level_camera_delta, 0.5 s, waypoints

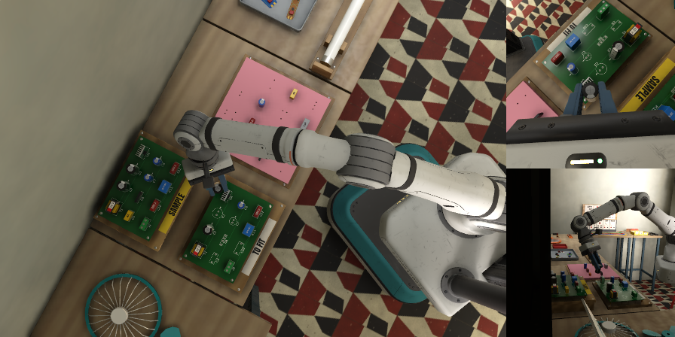R -92 1336 73, 18 84 -51, -94 0 -33, 23. Camera 1430, 0 100 9, 100 0 0

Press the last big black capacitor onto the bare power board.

R493513444478592501478
